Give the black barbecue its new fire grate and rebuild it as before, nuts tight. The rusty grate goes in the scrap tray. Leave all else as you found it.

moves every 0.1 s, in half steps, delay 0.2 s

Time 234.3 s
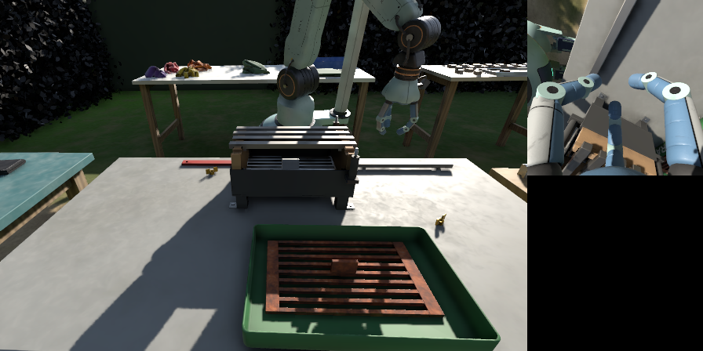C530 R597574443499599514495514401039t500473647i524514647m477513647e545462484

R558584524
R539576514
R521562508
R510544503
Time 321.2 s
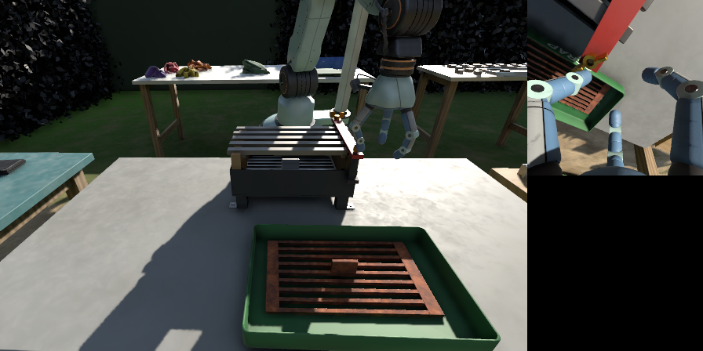C530 R563562387499600500600501505070t500460646i538523647m462522646e542470466

R493500531t500495501
R505500533t500496500
R515500530
R526500519
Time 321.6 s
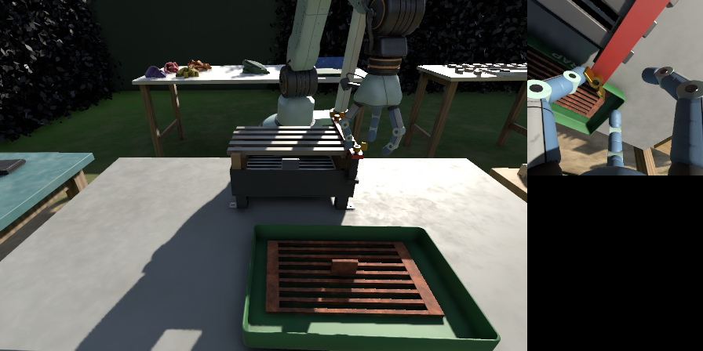C530 R559562393499600500600501506074t500454647i538523647m462522646e540467471

R531500507t500502500
R533500495t500504500
R530500485t500505500
R521500474t500507499
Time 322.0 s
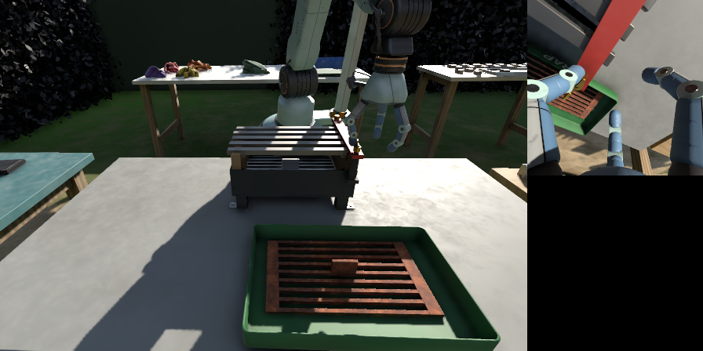C530 R564562396499600500600501506076t500451647i538523647m462522646e541466473

R511500467t500507499
R495502465t500505499
R483502468
R474500479
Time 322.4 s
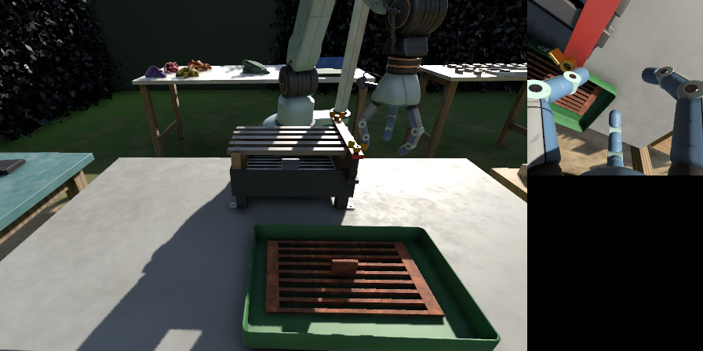C530 R568562392499600500600501505072t500456646i538523647m462522646e543468469

R469502491
R468502503t500496501
R471502513t500495501
R478500524t500493501
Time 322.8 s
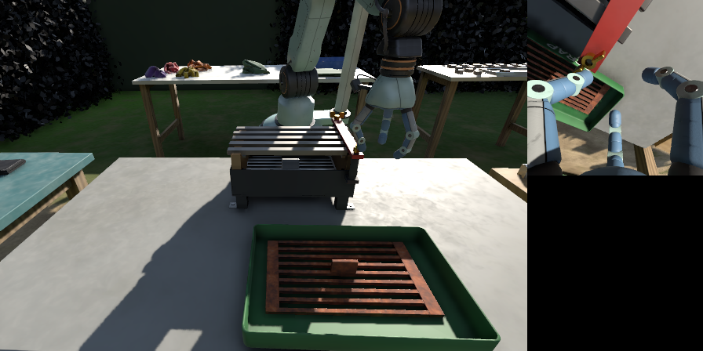C530 R563563387499600500600501505069t500462645i538523647m462522646e542470466

R489500531t500494501
R503500534t500495501
R515500532
R524500522
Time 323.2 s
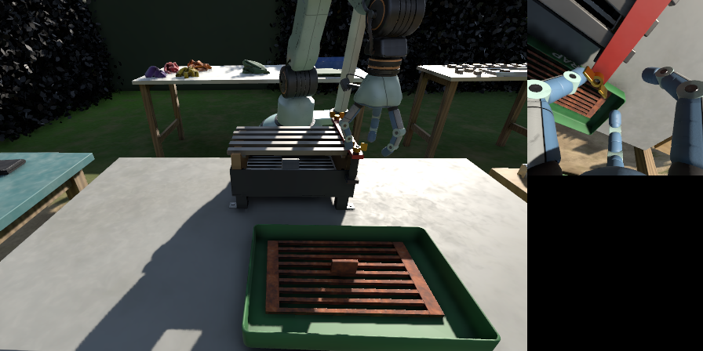C530 R559563393499600500600501506073t500455647i538523647m462522646e540467470

R531500511
R532500497t500503499
R529500487t500505499
R520500476t500506499
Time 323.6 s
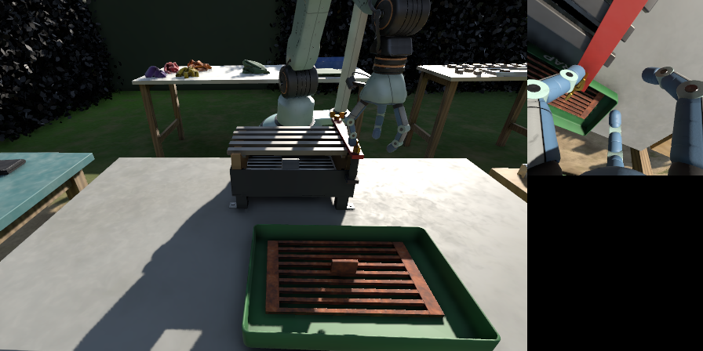C530 R565563396499600500600501506076t500451647i538523647m462522646e541466473

R513502469t500507499
R500500462t500506499
R487502467
R476500476
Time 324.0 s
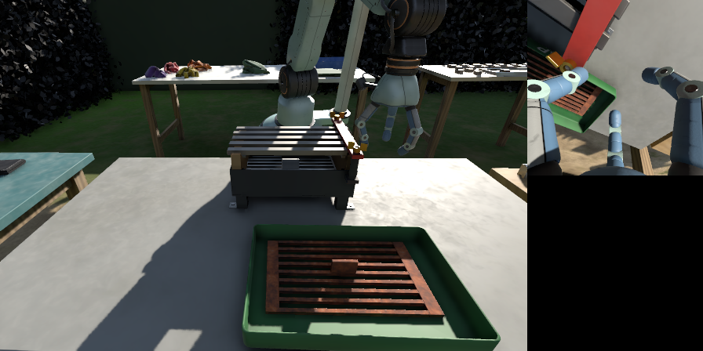C530 R568563391499600500600501505072t500457646i538523647m462522646e543468469

R467502487t500498501
R466502501t500496501
R469500513t500494502
R478500524t500494501
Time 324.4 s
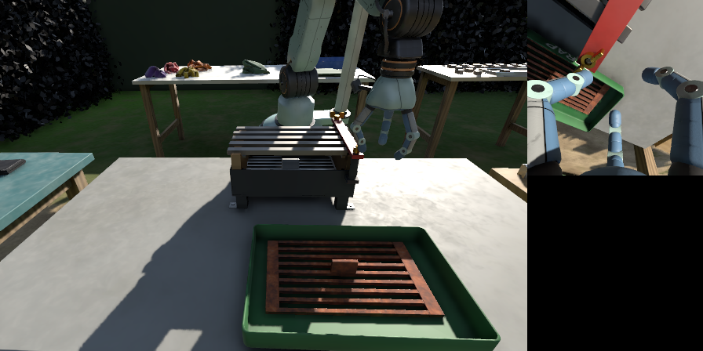C530 R563563387499600500600501505069t500461645i538523647m462522646e542470466

R489500531t500494501
R501500532t500495500
R513500529
R524500522
